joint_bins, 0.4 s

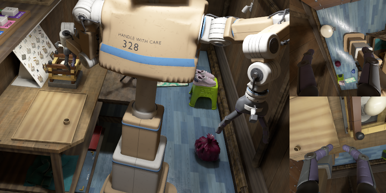R joints -17 1 122 97 41 -111 24, -249 -497 193, -1 0 -100, -99 10 1, 25, tips 0 -21 146, 0 20 147. L joints 129 45 -125 91 -84 26 -140, 399 393 467, 0 0 -100, 0 -100 0, 126, tips 0 75 146, 0 -74 147. Torso joints 733. Base. Camera 1202 204 1113, -81 -14 -57, -22 97 7

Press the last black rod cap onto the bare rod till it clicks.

152 87 90 177 134 136 162 52 128 128 128 128 128 128 128 128 128 129 128 128 128 255 128 128 128 128 128 128 128 128 128 128
